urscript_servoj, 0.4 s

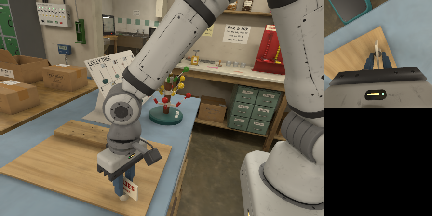R joints -22 27 119 0 34 41, 480 166 48, 0 0 -100, 33 94 0, 23. Torso joints 527. Base. Camera 322 466 421, 23 -88 -42, -95 -29 8
servoj([-0.3772, 0.4646, 2.0854, 0.0012, 0.5883, 0.7122])
rq_move(201)
set_torso([0.527])
set_base([0.000, 0.000, 0.0000])

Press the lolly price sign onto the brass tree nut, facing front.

rq_move(255)
set_base([0.000, 0.000, 0.0001])
